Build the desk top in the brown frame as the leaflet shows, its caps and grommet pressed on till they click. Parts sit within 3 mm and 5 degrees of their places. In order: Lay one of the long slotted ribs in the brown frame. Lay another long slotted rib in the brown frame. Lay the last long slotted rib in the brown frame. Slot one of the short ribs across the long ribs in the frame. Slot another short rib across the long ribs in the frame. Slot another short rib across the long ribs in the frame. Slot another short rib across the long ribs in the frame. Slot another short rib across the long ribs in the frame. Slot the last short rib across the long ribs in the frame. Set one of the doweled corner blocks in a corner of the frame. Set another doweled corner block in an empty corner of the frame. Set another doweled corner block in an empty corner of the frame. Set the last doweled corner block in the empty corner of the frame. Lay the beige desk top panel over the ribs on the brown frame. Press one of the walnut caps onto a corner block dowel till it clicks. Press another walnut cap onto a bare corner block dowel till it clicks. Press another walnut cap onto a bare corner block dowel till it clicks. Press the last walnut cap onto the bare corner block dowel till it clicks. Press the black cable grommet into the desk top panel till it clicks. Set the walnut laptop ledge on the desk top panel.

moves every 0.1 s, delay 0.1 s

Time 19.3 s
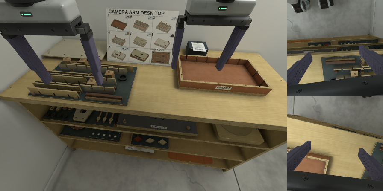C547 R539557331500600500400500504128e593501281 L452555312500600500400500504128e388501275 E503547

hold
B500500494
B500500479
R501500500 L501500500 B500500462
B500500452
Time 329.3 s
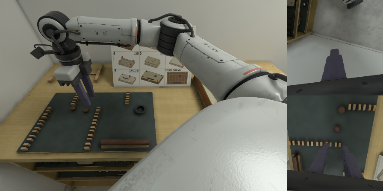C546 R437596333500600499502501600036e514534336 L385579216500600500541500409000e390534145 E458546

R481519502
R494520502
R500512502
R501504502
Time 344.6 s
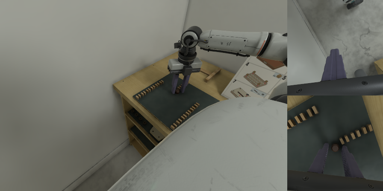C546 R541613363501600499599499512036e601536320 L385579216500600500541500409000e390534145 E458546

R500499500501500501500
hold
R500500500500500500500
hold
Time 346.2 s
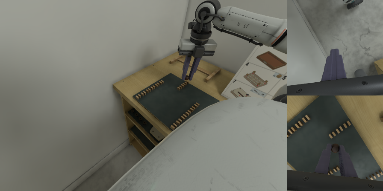C546 R550592366500600500600500492021e605534316 L385579216500600500541500409000e390534145 E458546

hold
hold
B497500500
B487500500
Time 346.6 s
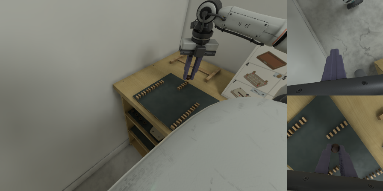C546 R550592366500600500600500491021e605534316 L385579216500600500541500409000e390534145 E458546

B473500500
B459500500
R502499499 B449500500
B443500499
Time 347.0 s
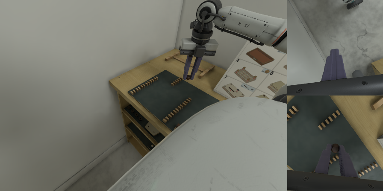C546 R550592366500600500600500491021e605534316 L385579216500600500541500409000e390534145 E458546

B441500499
B443500500
B448500500
B457500500
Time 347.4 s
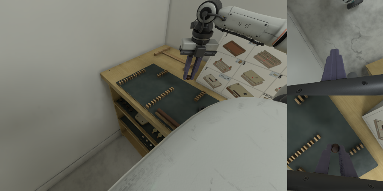C546 R550592367500600500600500491021e605534316 L385579216500600500541500409000e390534145 E458546

B468500500
B482500500
B494500498
B501500492
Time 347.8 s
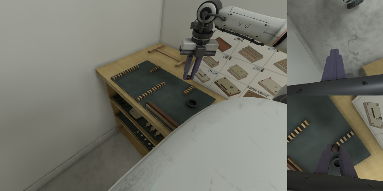C546 R550592367500600500600500491021e605534316 L385579216500600500541500409000e390534145 E458546

B502500482
B501500471
R502500499 B499500461
L500500501 B499500453
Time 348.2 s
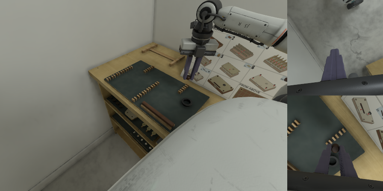C546 R550592366500600500600500491021e605534316 L385579216500600500541500409000e390534145 E458546

B499500445
R500500500 L500500501 B500500437
R501500500 B500500431
B500500427
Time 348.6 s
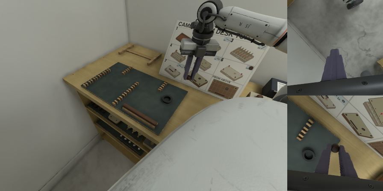C546 R551592366500600500600500491021e605534316 L385579217500600500541500409000e390534145 E458546

B500500424
B500500423
L500500501 B500500423
B500500424
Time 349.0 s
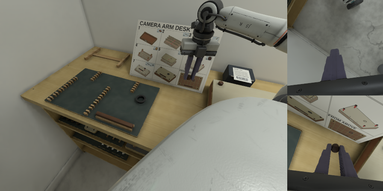C546 R551592366500600500600500491021e605534316 L385579217500600500541500409000e390534145 E458546

L500500500 B500500427
B500500432
B500500437
B500500444
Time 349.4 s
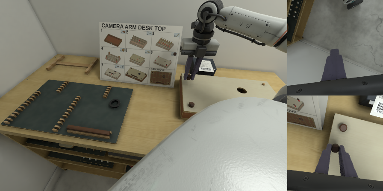C546 R551592366500600500600500491021e605534315 L385579217500600500541500409000e389534145 E458546

L500500499 B500500452
B500500461
R499500500 B500500471
B500500481
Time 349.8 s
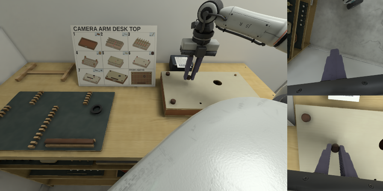C546 R550592366500600500600500491021e605534316 L385579217500600500541500409000e390534145 E458546

R499500500 L500500499 B500500492
R499500500
hold
hold
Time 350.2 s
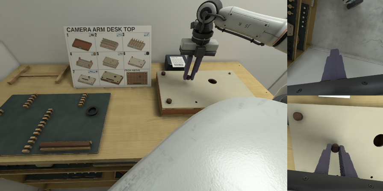C546 R550592366500600500600500491021e605534316 L385579216500600500541500409000e390534145 E458546

L500500500
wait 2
R508500503500504500500
R518499506500508500500
R529499509500513500500
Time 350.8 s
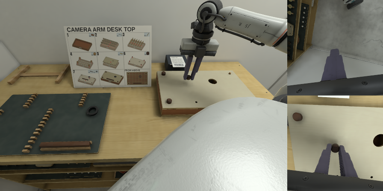C546 R553592367500600500599500487021e606534315 L385579216500600500541500409000e390534145 E458546

R539499511500518500500
R548499514500522500500
R554498517501524499500
R556498518501525499500
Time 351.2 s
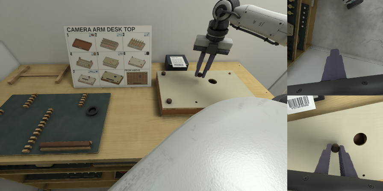C546 R571592373500600499591500459021e610533309 L385579216500600500541500409000e390534145 E458546

R556498517500525499500
R555498517500525499500e501502499
R554499517501525499500e498503504
R547502515501522499500
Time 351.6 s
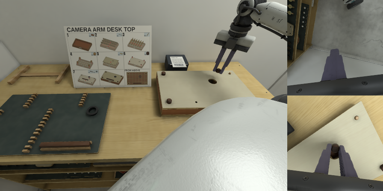C546 R596591380499600499569500428021e611533308 L385579216500600500541500409000e390534145 E458546

R538505512501517499500
R522511508501510499500
R507514503
R500510501
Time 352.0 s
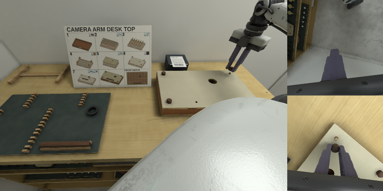C546 R610594385500600500551500414021e610533310 L385579216500600500541500409000e390534145 E458546

hold
hold
hold
R501500500
R503500501
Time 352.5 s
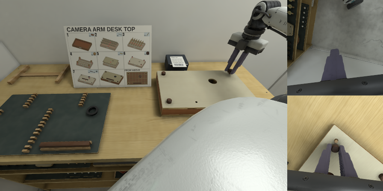C546 R610596385500600500552500414021e610533309 L385579216500600500541500409000e390534145 E458546

R504501503499500501500
R504501503
R504501503
R505501503
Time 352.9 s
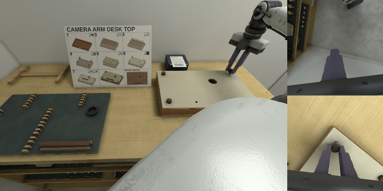C546 R612596386499600499552500414021e609533311 L385579216500600500541500409000e390534145 E458546

R504502502
R501503501
R500504500
R500504500
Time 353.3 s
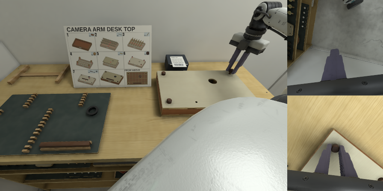C546 R612597387499600500552500414021e608533312 L385579216500600500541500409000e390534145 E458546

R500504500
R500505500
hold
hold
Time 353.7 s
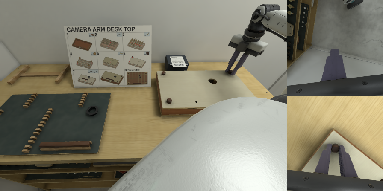C546 R612599387500600500552500414021e608533312 L385579216500600500541500409000e390534145 E458546

hold
R500503500
R500506500
R500507500
R500509500
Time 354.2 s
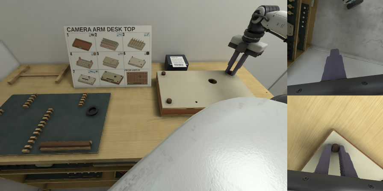C546 R613600387500600500552500414021e609533312 L385579217500600500541500409000e390534145 E458546

R500510500
hold
R500506500
R500503500499500500511
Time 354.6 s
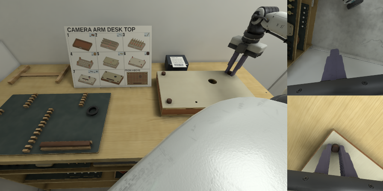C546 R613600387500600501552501414021e609533312 L385579217500600500541500409000e390534145 E458546

hold
hold
hold
hold
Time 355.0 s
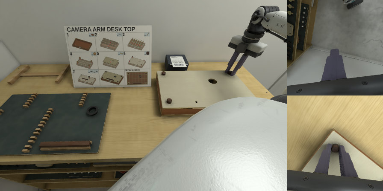C546 R612600387500600500552500414032e608533312 L385579216500600500541500409000e390534145 E458546

R500501500
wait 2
R500491500
R496482499500498500534
R479484494500491500500
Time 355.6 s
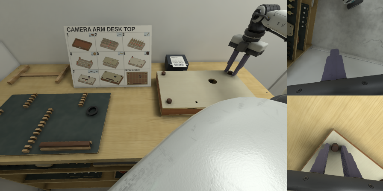C546 R612596386500600500553500415032e609533311 L385579216500600500541500409000e390534145 E458546

R460491487500482500500
R446496483500476500500e507501491
R440499481500473501500e504503495
R437500481499472501500
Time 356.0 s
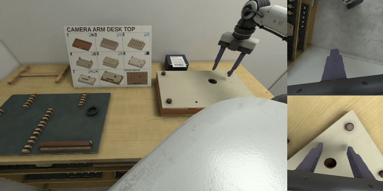C546 R590594380500600500578500437066e611533307 L385579216500600500541500409000e390534145 E458546

R437500480499472501500
R436500480499472501500
R436500480500472501500
R437500480500473501500
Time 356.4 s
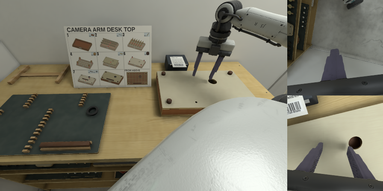C546 R562594371500600500597500475066e608533312 L385579216500600500541500409000e390534145 E458546

R437500480499473501500
R437500480499472501500
R437500481500472501500
R438500481500473500500
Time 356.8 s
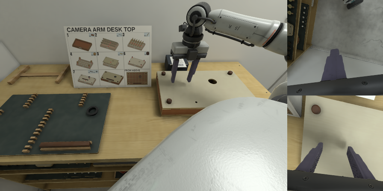C546 R534594362500600500598500518066e598536323 L385579216500600500541500409000e390534145 E458546

R438500481500473500500e462506530
R437500481500472501500e459503528
R438500480500472501500
R438500480499473501500
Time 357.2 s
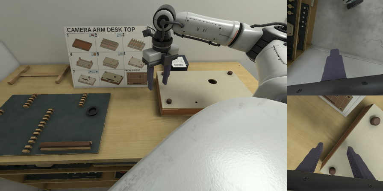C546 R507594353500600500582500557066e579538336 L385579216500600500541500409000e390534145 E458546

R438500481499473501500
R438500481500473501500
R438499481501473501500
R437499481501472501500
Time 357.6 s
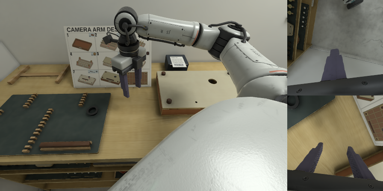C546 R479594344500600500551500586066e553540343 L385579216500600500541500409000e390534145 E458546

R438500480500472501500
R439500480500473501500e442495495
R441501482500474501500 Le500500500
R451507485500479501500
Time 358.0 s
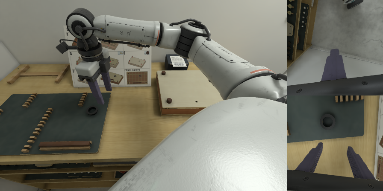C546 R449594335500600499508501600066e526538340 L385579216500600500541500409000e390535145 E458546

R465514489500485501500
R482520495500492501500
R494519499
R500513500
